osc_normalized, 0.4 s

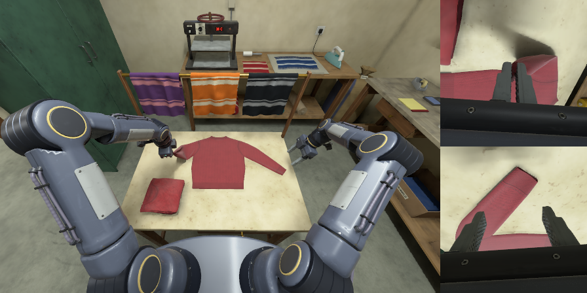R 555 -372 911, 1 42 -91, -100 1 0, 71. L 545 242 963, 28 5 -96, 95 14 28, 5. Base. Head 0 50. Camera 51 -1 1599, 64 0 -77, 0 -100 0

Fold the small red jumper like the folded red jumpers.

[0.000, -0.002, -0.001, 0.000, 0.000, 0.000, -0.29, 0.009, -0.451, 0.069, 0.267, -0.011, -0.174, 0.93, 0.000, 0.000, 0.000, 0.000, 0.000]
